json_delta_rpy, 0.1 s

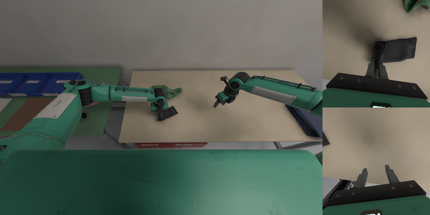R 522 -383 960, 0 1 -100, 35 -94 0, 54. L 509 10 860, -1 -1 -100, 13 -99 1, 11. Base. Head 0 57. Camera 125 -2 1547, 54 0 -84, 0 -100 0

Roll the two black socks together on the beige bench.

{"right": {"position": {"x": 0.1, "y": -0.3, "z": -0.2}}, "left": {"position": {"x": 0.5, "y": -1.9, "z": -0.4}, "rotation": {"roll": 3.0, "pitch": 0.4, "yaw": 0.2}, "grip": 0.05}}
